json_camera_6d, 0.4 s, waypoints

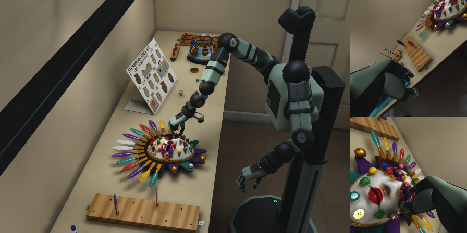R 10 85 1791, 1 81 58, -99 10 -13, 5, tips 13 27 105, 13 51 106, 6 38 54, -8 36 48. L 266 250 1361, 2 81 59, 100 3 -7, 27, tips 13 -20 104, 18 -58 105, 3 -59 105, -10 -59 102. Base. Camera 1249, -1 -81 -59
{"right": {"position": [0.010, 0.085, 1.791], "rotation": [0.166, 0.574, -0.802, -0.986, 0.102, -0.132], "gripper": 0.005, "thumb": [0.013, 0.027, 0.105], "index": [0.013, 0.051, 0.106], "middle": [0.006, 0.038, 0.054], "ring": [-0.008, 0.036, 0.048]}, "left": {"position": [0.266, 0.250, 1.361], "rotation": [0.071, -0.586, 0.807, 0.997, 0.029, -0.066], "gripper": 0.027, "thumb": [0.013, -0.020, 0.104], "index": [0.018, -0.058, 0.105], "middle": [0.003, -0.059, 0.105], "ring": [-0.010, -0.059, 0.102]}, "base": [0.000, 0.000, 0.000]}

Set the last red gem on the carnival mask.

{"right": {"position": [0.010, 0.086, 1.791], "rotation": [0.149, 0.577, -0.803, -0.989, 0.092, -0.117], "gripper": 0.006, "thumb": [0.013, 0.026, 0.105], "index": [0.013, 0.052, 0.106], "middle": [0.006, 0.038, 0.054], "ring": [-0.008, 0.036, 0.048]}, "left": {"position": [0.265, 0.250, 1.361], "rotation": [0.071, -0.585, 0.808, 0.997, 0.029, -0.066], "gripper": 0.026, "thumb": [0.013, -0.019, 0.104], "index": [0.018, -0.059, 0.105], "middle": [0.003, -0.059, 0.105], "ring": [-0.010, -0.059, 0.103]}, "base": [0.000, 0.000, 0.000]}
